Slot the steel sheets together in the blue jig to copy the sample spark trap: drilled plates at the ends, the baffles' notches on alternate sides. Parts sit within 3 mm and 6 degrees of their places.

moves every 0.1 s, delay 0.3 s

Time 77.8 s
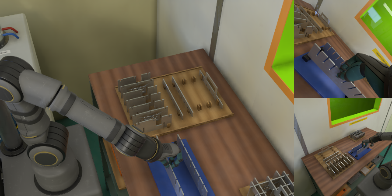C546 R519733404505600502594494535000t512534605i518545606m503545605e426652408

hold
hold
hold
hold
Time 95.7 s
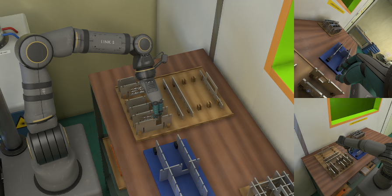C546 R509727455503600498530497405010t513528605i518551606m504551605e429662446

R483512545502499502500
R488517531
R493517518
hold
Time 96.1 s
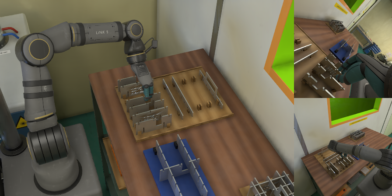C546 R503728471502600499532498405010t513528605i518551606m504551605e427666451

R499506503
hold
hold
hold
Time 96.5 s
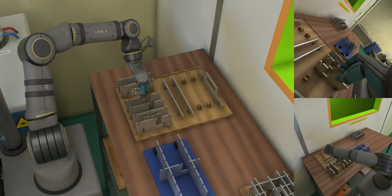C546 R500733477501600500532500405010t513528605i518551606m504551605e427669455

hold
R501504499
R501508498499500500500
R501513498
R501515499
R501516499
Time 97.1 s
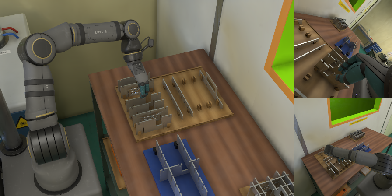C546 R500733477501600500532500405010t513528605i518551606m504551605e427669456

R501514499
R501510499
hold
hold
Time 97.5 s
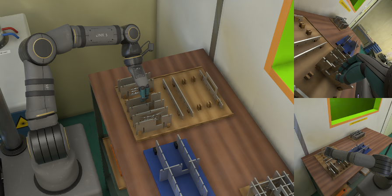C546 R500738477501600499532499405010t513528605i518551606m504551605e427671457

hold
hold
Rt500504500i500496500m500497500
Rt500506500i500494500m500495500
Ri500494500
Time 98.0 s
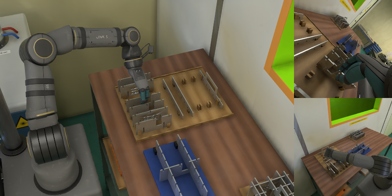C546 R500740477501600499532499405010t513528605i518551606m504551605e427672458

Rt500506500i500493500m500495500
Rm500495500
Rt500505498i500496498m500499499
Rt501509496i499495497m500499498
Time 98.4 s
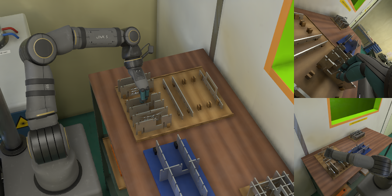C546 R500740477501600499532499405001t513532605i518546606m504546605e427672458

R501498499t501514494i499494497m500499498
R501495499t501513495i499495497
R501489499i500495497
R500481499i500495497
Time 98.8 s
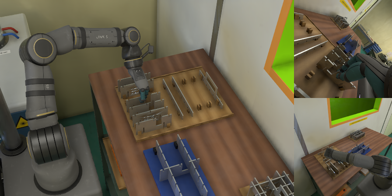C546 R500740477501600499532499405000t513532605i518543606m504545605e427672458

R500472499e502491490
R500464499e502489488
R501461499e503489488
R501462499
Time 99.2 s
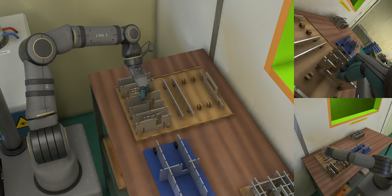C546 R500736477501600499532499405000t513533605i518543606m504545604e427671457

R501469499
R501477499
R501486499
hold
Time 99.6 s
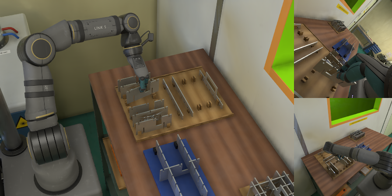C546 R500726477501600499532499405000t512533605i518542605m503546605e428668454

hold
hold
Rt503512496i499496498m500497499
hold
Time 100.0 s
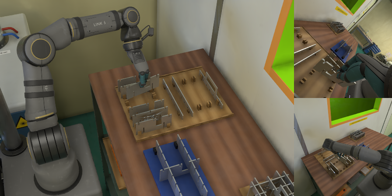C546 R500721477501600499532499405000t512533605i518542605m503546605e428667453

R501498498500499500500
R502495495500495500500
R504492492500490500500
R506491487500483500500
R508491481500477500500
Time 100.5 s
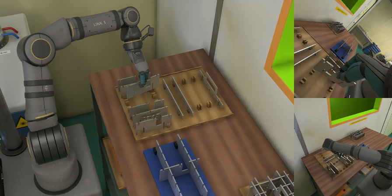C546 R500721477501600499532499405000t512533605i517542605m503546605e428667453

R510493477499470500500e496473455
R511494473499465500500
R512497471499462500500e502472437
R512500471499461500500e492482446
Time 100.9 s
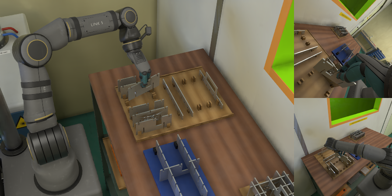C546 R502718473501600499549499413000t512532605i517542605m503546605e426661444

R513503470499460500500e479492460
R513502468499457500500e468500470
R514500465500454499500
R515498463500453499500
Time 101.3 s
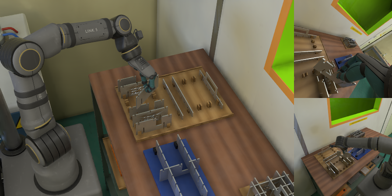C546 R505717466502600499575498434000t512532605i517542605m503546605e425655430

R516497462500452499500
R516498462500452498500
R517498462500451498500
R517499461500452498500t504512496i500496498
